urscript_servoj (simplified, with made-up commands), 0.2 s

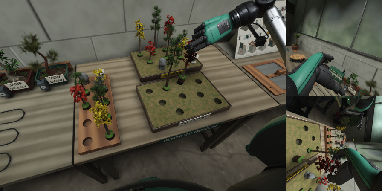R joints 31 57 -2 85 109 -93 -121, 497 -357 1094, 63 31 -72, -44 90 0, 44, tips 15 16 124, 24 76 125, 6 74 125, -10 43 56, -22 42 51. L joints -2 21 81 142 68 -82 40, 286 496 1259, 86 -29 -43, -46 -79 -40, 96, tips 15 12 123, 21 -106 124, 4 -106 125, -13 -107 122, -28 -104 102. Torso joints 330. Base. Head -17 48. Camera 95 -24 1381, 60 -20 -78, -30 -95 1
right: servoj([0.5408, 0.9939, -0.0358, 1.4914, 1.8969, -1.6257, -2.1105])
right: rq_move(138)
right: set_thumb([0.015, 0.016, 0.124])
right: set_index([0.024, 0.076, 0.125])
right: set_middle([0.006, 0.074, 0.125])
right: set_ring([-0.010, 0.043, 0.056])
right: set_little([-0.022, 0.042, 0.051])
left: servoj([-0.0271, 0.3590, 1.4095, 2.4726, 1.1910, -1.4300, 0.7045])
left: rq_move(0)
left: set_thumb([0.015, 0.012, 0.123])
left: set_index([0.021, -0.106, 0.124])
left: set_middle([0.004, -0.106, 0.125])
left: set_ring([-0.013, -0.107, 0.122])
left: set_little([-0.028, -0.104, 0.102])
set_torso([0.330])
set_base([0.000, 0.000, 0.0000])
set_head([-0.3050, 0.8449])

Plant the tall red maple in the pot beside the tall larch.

right: servoj([0.5083, 0.9841, -0.0304, 1.4894, 1.8866, -1.6106, -2.1356])
right: rq_move(177)
right: set_thumb([0.016, 0.029, 0.122])
right: set_index([0.024, 0.070, 0.124])
right: set_middle([0.007, 0.067, 0.123])
right: set_ring([-0.010, 0.044, 0.055])
right: set_little([-0.021, 0.042, 0.051])
set_base([0.000, 0.000, 0.0001])
